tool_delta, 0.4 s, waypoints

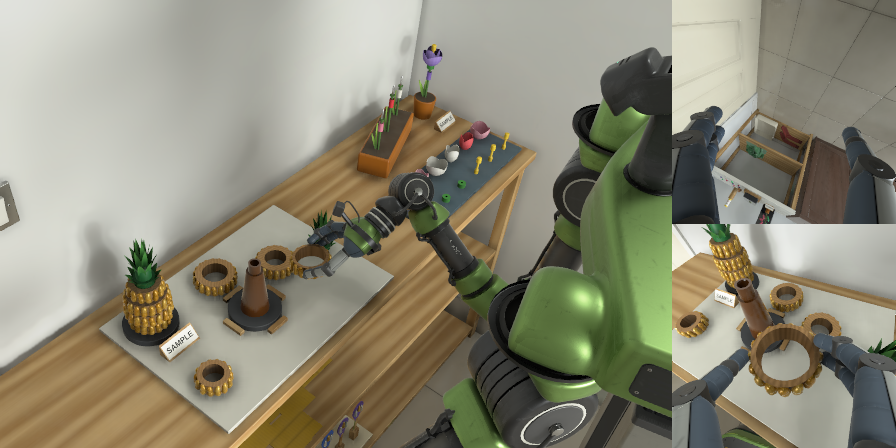R 26 1014 1035, -76 64 11, 14 0 99, 73, tips 0 -47 145, 12 40 146, -12 47 147. L -327 1082 293, -45 88 -16, 82 33 -47, 126, tips 0 75 145, 12 -74 147, -12 -74 147. Camera 1953, 5 67 75, 100 -7 0

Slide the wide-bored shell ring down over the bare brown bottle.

R595460528500498501485t500514499i500492499m500482499 L500500501
